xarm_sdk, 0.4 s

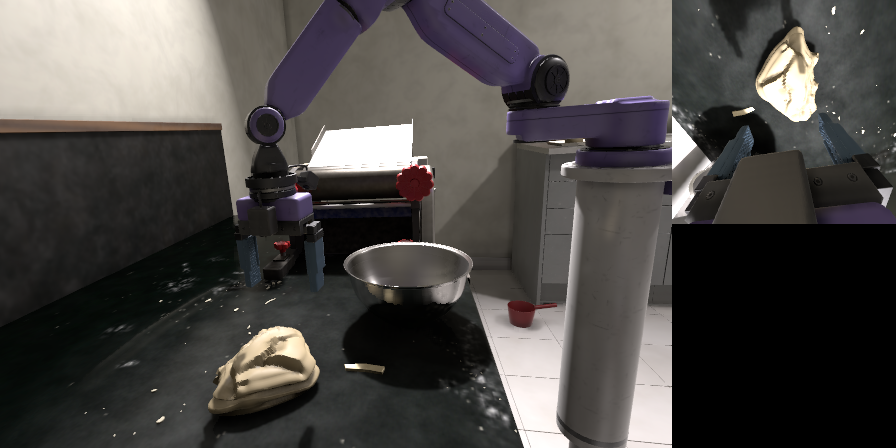R 526 -210 146, 0 0 -100, 61 -79 0, 94. Camera 715 253 346, -51 -83 -24, -84 54 -8
arm.set_servo_cartesian([525.8, -209.9, 146.0, -179.7, 0.1, 37.8])
arm.set_gripper_position(850)

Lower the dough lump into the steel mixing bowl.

arm.set_servo_cartesian([527.4, -211.4, 140.4, -180.0, 0.1, 38.3])
